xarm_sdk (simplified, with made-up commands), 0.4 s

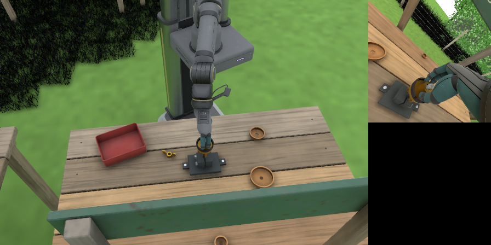R 543 -285 947, 0 0 -100, 86 -51 0, 24, tips 13 21 105, 20 58 105, 5 57 106. Camera 1015 -580 1740, -56 27 -78, 46 89 -3
arm.set_servo_cartesian([543.2, -284.6, 947.4, 179.8, 0.0, 59.4])
arm.set_gripper_position(251)
arm.move_thumb(12.7, 21.4, 104.6)
arm.move_index(20.0, 58.1, 105.3)
arm.move_middle(5.0, 57.4, 105.6)

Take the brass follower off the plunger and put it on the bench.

arm.set_servo_cartesian([543.2, -284.6, 947.6, 179.8, 0.0, 59.4])
arm.set_gripper_position(42)
arm.move_thumb(12.7, 26.5, 103.8)
arm.move_index(20.0, 53.1, 105.3)
arm.move_middle(5.0, 51.7, 104.6)
